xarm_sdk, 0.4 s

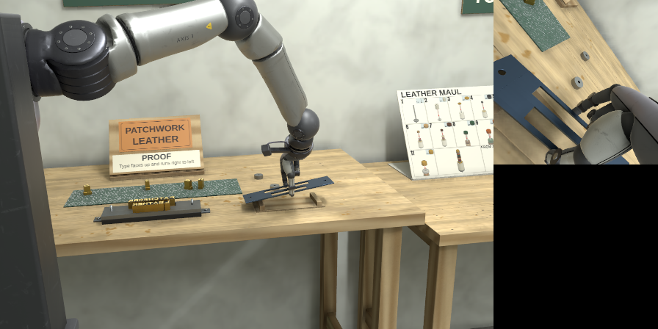R 367 -559 43, 0 0 -100, 100 0 0, 34, tips 13 7 105, 13 70 106, 6 37 53, -8 35 48. Base. Camera -750 -312 435, 95 -12 -28, -14 -99 -3
arm.set_servo_cartesian([366.8, -558.9, 43.2, 179.9, 0.1, 90.1])
arm.set_gripper_position(361)
arm.move_thumb(12.7, 6.6, 104.5)
arm.move_index(13.3, 69.7, 105.5)
arm.move_middle(5.5, 37.4, 52.8)
arm.move_ring(-8.1, 35.0, 47.8)
base.move(0.0, 0.0, 0.0)

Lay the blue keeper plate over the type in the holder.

arm.set_servo_cartesian([367.4, -513.6, 63.2, 179.9, 0.1, 90.1])
arm.set_gripper_position(203)
arm.move_thumb(13.7, 24.9, 102.6)
arm.move_index(14.6, 51.3, 102.8)
arm.move_middle(5.5, 37.4, 52.7)
arm.move_ring(-8.1, 34.8, 48.0)
